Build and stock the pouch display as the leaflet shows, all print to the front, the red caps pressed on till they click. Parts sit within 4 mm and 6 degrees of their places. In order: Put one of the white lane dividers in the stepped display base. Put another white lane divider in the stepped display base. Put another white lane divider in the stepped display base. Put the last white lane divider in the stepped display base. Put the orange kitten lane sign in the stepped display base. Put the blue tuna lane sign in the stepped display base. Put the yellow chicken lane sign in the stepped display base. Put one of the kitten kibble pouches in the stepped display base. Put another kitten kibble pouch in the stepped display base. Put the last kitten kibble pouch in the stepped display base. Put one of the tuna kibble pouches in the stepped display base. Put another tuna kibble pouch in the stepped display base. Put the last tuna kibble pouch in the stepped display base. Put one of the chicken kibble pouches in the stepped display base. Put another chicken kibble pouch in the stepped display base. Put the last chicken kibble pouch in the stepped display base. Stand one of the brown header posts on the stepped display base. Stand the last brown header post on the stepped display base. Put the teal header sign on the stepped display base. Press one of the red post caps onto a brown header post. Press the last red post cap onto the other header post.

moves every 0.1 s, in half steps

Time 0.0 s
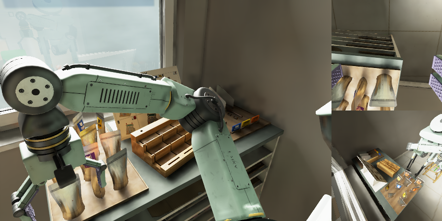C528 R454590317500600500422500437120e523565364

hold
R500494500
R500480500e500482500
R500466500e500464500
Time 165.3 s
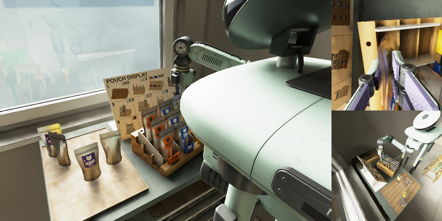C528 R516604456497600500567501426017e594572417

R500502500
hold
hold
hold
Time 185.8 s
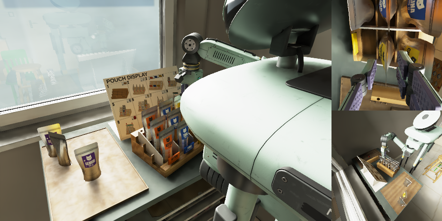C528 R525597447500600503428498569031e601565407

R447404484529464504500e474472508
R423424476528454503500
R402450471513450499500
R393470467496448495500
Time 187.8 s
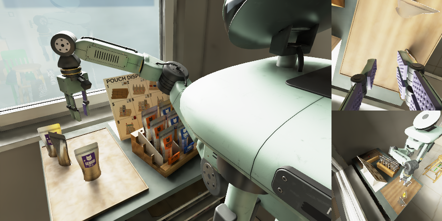C528 R421594411501600499445500416031e504564423

R395532468502456501500e402522451
R402534471502464501500e416520449
R426532479500478503500
R457526488500490503500
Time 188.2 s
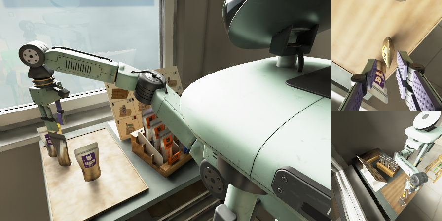C528 R402600404501600499468500405031e486569412

R481514499
hold
hold
hold
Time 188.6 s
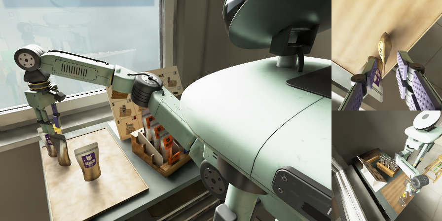C528 R399602404500600500470500405031e484570411

hold
hold
Re505482496
Re511464491
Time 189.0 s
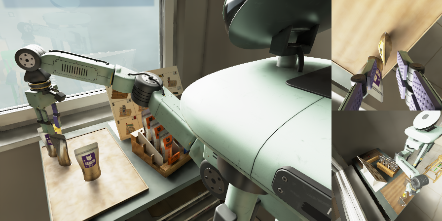C528 R399602404500600500469500405031e485569411

Re515454486
Re515454483
Re511456481
Re509462481
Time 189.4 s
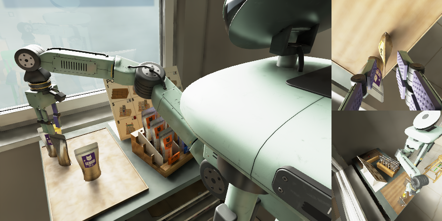C528 R399602404500600500469500405031e488559408

hold
hold
hold
R500514503
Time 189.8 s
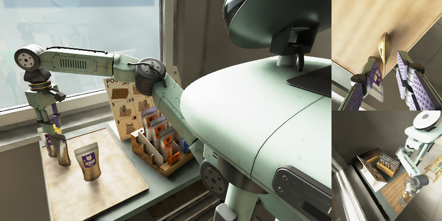C528 R399602404500600500469500405031e488557406

R500530503e503526520
R502548504502502501500e501546533
R500560503e502548534
R500562503e504536525
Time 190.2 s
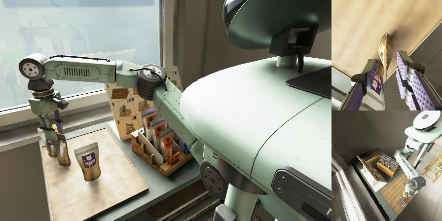C528 R399611405500600500468500405031e489564412

R500558500e503524517
R500546500
R500528500
R500514500
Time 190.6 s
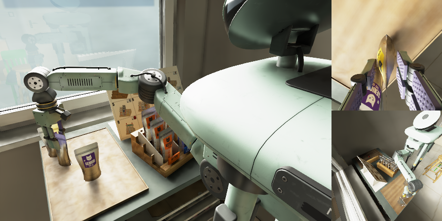C528 R399620405499600500469500405031e489568414

hold
hold
R500500500500500500482
hold
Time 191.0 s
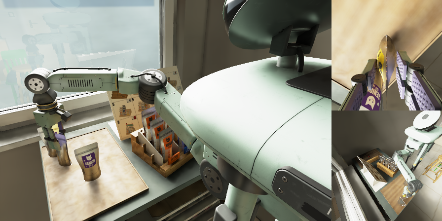C528 R399621405499600500468500405029e489568414

hold
hold
hold
hold
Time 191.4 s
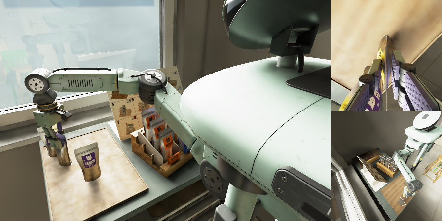C528 R399621405499600500468500405014e489568415

hold
hold
R500492500
R500478500
R506450499500504500500
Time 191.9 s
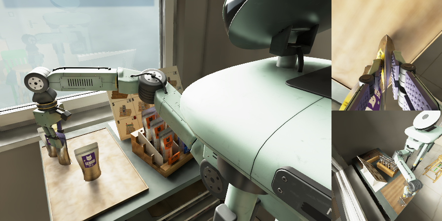C528 R399619405499600500468500405014e489568414

R513424499500508503500
R527404500500514503500e524470500
R543398499501520506500e536474512
R557402500501528508500e554474522
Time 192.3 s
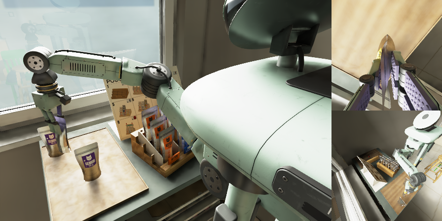C528 R404601405497600501460500408014e493562414

R569408501502534511500e566476528
R579416503501538513500e576478531
R588420505499538514500
R592430506497536515500e592482530
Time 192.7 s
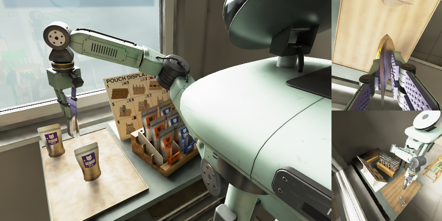C528 R418586405489599504441496419014e509557421

R597432506497536515500e596494531
R600442509495536516500
R603446511496536519500
R606452511496534519500
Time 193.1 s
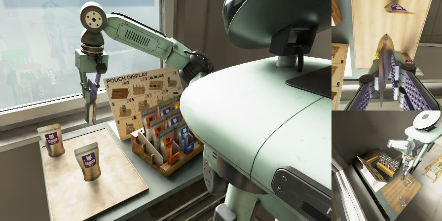C528 R440571407476597506422484439014e531555426

R607458513494534518500
R608466515491534519500e618512502
R611468517490534520500e621518497
R615472519490534520500e629520485
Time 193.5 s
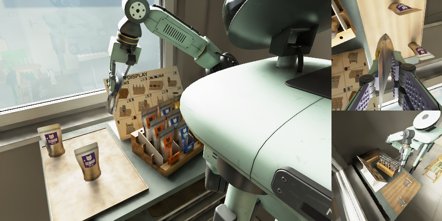C528 R462563410464593509413470460014e555558427

R613476521489534519500e630526478
R612484522487534518500e619536476
R616488525484536518500e612550475
R616494528484536518500e611554467
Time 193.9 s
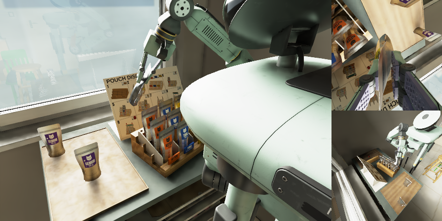C528 R485559415453588512412455485014e580565423

R613498528483536517500e617540442
R614504531479538515500e613542434
R612510532476538512500e597546435
R612518537473540510500e593536420
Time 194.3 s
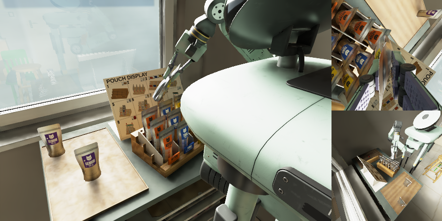C528 R508560421447584514417445514014e602575411

R608524539472544507500e583530417
R599530537472546502500e561522430
R586536538470544498500e544516443
R575544540470544490500e536482430
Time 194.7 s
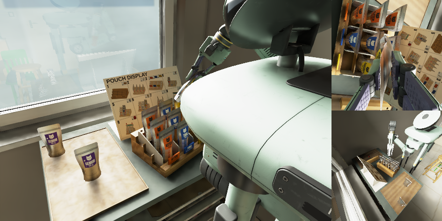C528 R526565428448584513427448545014e616580397

R569554538474540481500e525470439
R555570537480528466500e505456462
R536586539483514455500e485452494
R506596529486504448500e467448521
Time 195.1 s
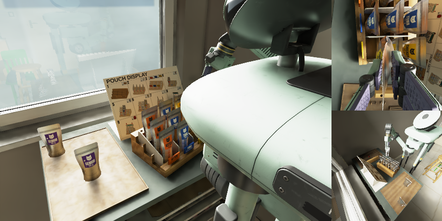C528 R539580437470595507434473570014e618573388

R482598514488500449500e456452540
R468594504491498459500e461464541
R471586499494500474500
R482564497498500489500
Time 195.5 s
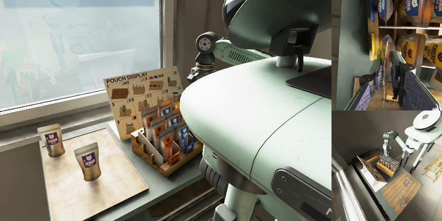C528 R535599439498600500430499571014e611566396

R492542497
R498520499
R500506500500500500500
hold
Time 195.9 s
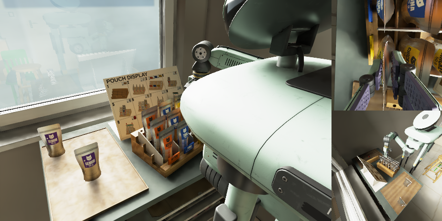C528 R534605438500600500429500571013e611568397

hold
hold
hold
R499510502501496498500
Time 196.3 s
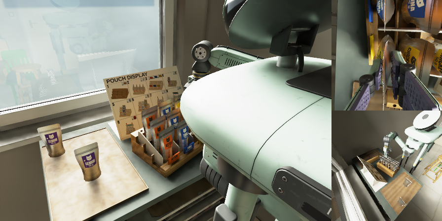C528 R534605438500600500429500571013e611568397

R499520502501494498500
R500532500501494498500
R501538498501494498500
R502538501
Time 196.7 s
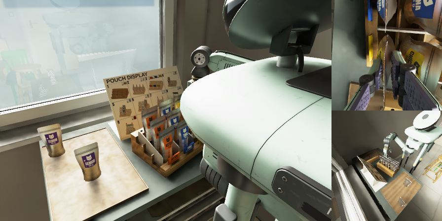C528 R534611438501600501427500568013e612571398

R500534500
R500524500
R500516500500500500517
R500508500
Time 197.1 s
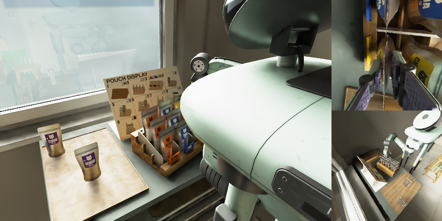C528 R534616438501600501426500567014e613573398

hold
hold
hold
hold
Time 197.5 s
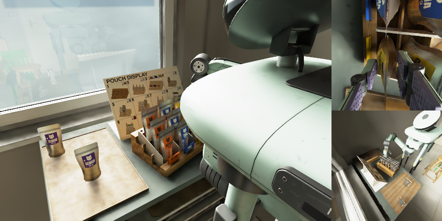C528 R534616438501600501426500567031e613574399

R500498500
R500492500499502502500
R500484500499506502500e499486494
R500482500499508502500
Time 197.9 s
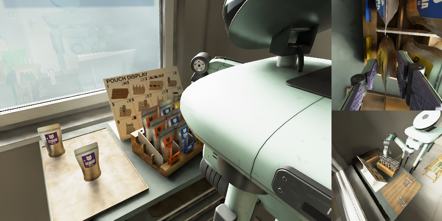C528 R534615438500600500427500569031e613573398

R500484500499506502500
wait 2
R500500500
hold
R500498500
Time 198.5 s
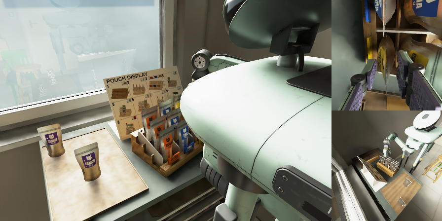C528 R534613438500600500429500571031e612571398

R500492500
R500484500
R500470500
R501454498
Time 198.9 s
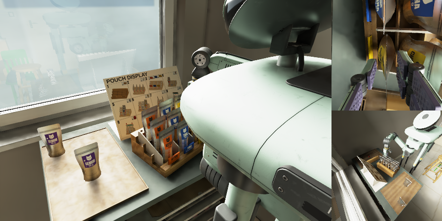C528 R534610439500600500429500571031e612570398

R502432494506500499500
R503420485510500500500
R507442463e506474468
R510474445500500500500e514488463
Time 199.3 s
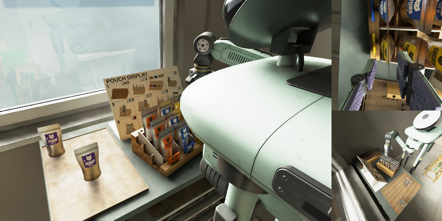C528 R535597436500600504429497570031e612564394

R509504454493500500500e514500478
R505518476490500500500
R501516491
R500508497
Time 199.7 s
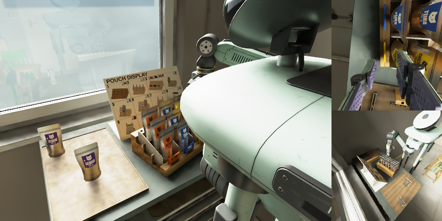C528 R536598429500600500429500571031e614565391

hold
hold
hold
Re499514512
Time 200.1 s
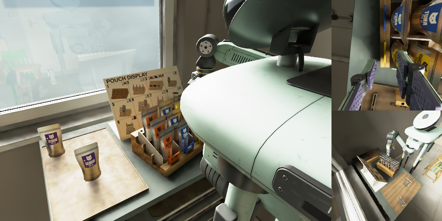C528 R536598429500600500429500571031e614565391

Re499528522
hold
hold
hold
B500499500
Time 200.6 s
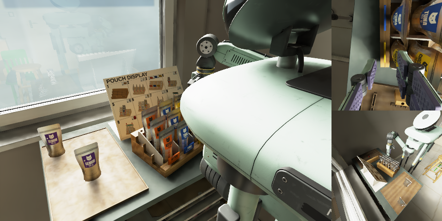C528 R536598429500600500429500571031e613569394

B499494500
B496487500
B494479500
B492472499
